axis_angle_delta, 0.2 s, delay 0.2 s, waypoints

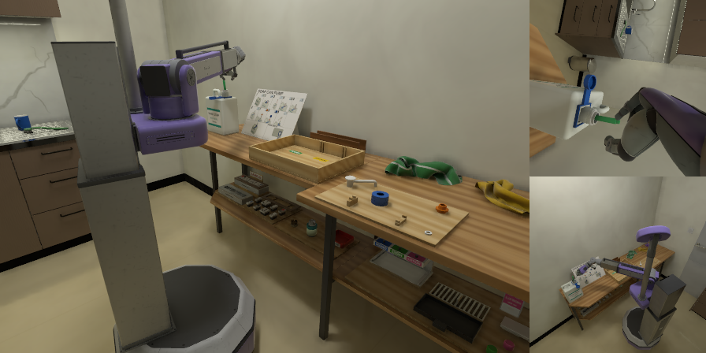R 525 641 1121, 52 62 -59, -76 65 2, 16, tips 15 23 122, 15 72 123, 6 36 87, -9 31 78, -19 33 70. Base. Camera -176 -1100 1254, 44 82 -37, 88 -48 -2

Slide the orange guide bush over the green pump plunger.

position: 6.0 -12.1 -3.1; rotation: 0.16 -0.07 -0.98 10.7; gripper: 1.6; thumb: 0.1 0.0 0.0; index: 0.0 0.0 0.0; middle: 0.0 0.0 0.0; ring: 0.0 0.0 -0.1; little: 0.0 0.0 0.0
base: 0.0 0.0 0.0
